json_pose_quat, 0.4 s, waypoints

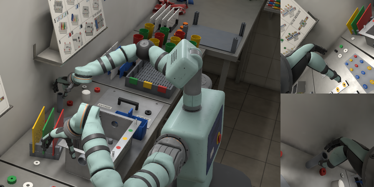R 687 -212 101, 19 -7 -98, 92 -33 21, 39, tips 12 14 104, 20 65 106, 5 66 105. L 382 340 280, 0 0 -100, -100 0 0, 81, tips 13 10 103, 18 -89 104, 3 -90 105. Base. Camera -190 1382 1256, 25 -81 -53, -93 -36 11
{"right": {"position": [0.687, -0.212, 0.101], "rotation": [0.086, 0.813, 0.573, 0.058], "gripper": 0.039, "thumb": [0.012, 0.014, 0.104], "index": [0.020, 0.065, 0.106], "middle": [0.005, 0.066, 0.105]}, "left": {"position": [0.382, 0.340, 0.280], "rotation": [0.001, 0.707, -0.707, 0.000], "gripper": 0.081, "thumb": [0.013, 0.010, 0.103], "index": [0.018, -0.089, 0.104], "middle": [0.003, -0.090, 0.105]}, "base": [0.000, 0.000, 0.000]}

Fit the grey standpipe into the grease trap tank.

{"right": {"position": [0.688, -0.212, 0.084], "gripper": 0.024, "thumb": [0.012, 0.021, 0.104], "index": [0.020, 0.056, 0.106], "middle": [0.005, 0.058, 0.105]}, "left": {"rotation": [0.000, 0.707, -0.707, 0.000]}}
